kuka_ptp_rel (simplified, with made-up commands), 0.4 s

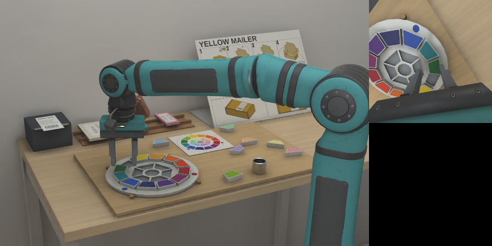R joints -56 -7 105 0 81 61, 353 439 54, 0 0 -100, 9 100 0, 44. Camera -981 401 667, 93 -8 -36, -9 -100 0

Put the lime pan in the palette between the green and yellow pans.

PTP_REL {A1 4.49, A2 -7.04, A3 5.34, A4 0.20, A5 1.81, A6 -40.33}
